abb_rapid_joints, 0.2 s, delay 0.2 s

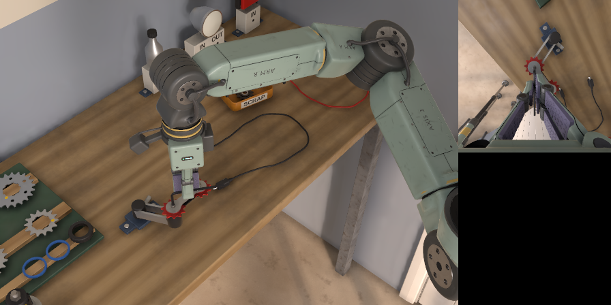R joints 51 114 -76 99 -64 99 18, 698 26 124, 1 0 -100, 56 -83 0, 3. Torso joints 547. Camera 361 633 940, 27 -63 -72, -92 -39 0
MoveAbsJ [51.5,113.9,-76.3,98.8,-64.3,98.7,17.9], vmax, fine, tool0;
g_MoveTo 2.6;
Set_torso [547.2];

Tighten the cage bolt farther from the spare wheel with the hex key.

MoveAbsJ [51.0,115.0,-77.1,99.1,-63.1,97.6,36.3], vmax, fine, tool0;
g_MoveTo 0.0;
